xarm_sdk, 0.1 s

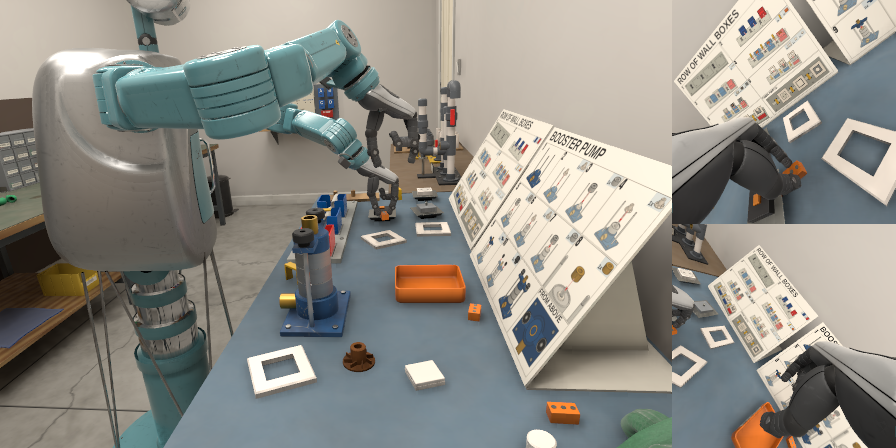R 516 -263 233, 0 0 -100, 100 0 0, 33, tips 15 13 124, 15 80 125, 6 44 74. L 580 7 50, 0 0 -100, -99 12 0, 6, tips 15 -31 125, 16 -60 126, 7 -44 69. Base. Camera 241 -1037 382, 19 93 -31, 97 -22 -7
right.set_servo_cartesian([515.9, -262.6, 233.1, 179.8, 0.0, 90.1])
right.set_gripper_position(295)
right.move_thumb(15.2, 13.3, 123.9)
right.move_index(14.9, 79.6, 125.1)
right.move_middle(6.2, 43.5, 73.8)
left.set_servo_cartesian([579.6, 6.8, 50.1, 179.8, -0.2, -96.6])
left.set_gripper_position(50)
left.move_thumb(15.2, -31.2, 125.0)
left.move_index(15.8, -59.8, 126.3)
left.move_middle(6.7, -43.9, 68.6)
base.move(0.0, 0.0, 0.0)

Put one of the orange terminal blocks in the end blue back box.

right.set_servo_cartesian([515.9, -262.5, 233.5, 179.8, 0.0, 90.1])
right.move_thumb(15.2, 13.2, 124.0)
right.move_middle(6.2, 43.6, 73.9)
left.set_servo_cartesian([568.1, 23.4, 81.1, 179.8, -0.2, -98.6])
left.set_gripper_position(0)
left.move_thumb(15.8, -37.0, 123.7)
left.move_index(16.6, -54.2, 124.9)
left.move_middle(6.7, -43.8, 69.1)
base.move(0.1, 0.1, 0.0)
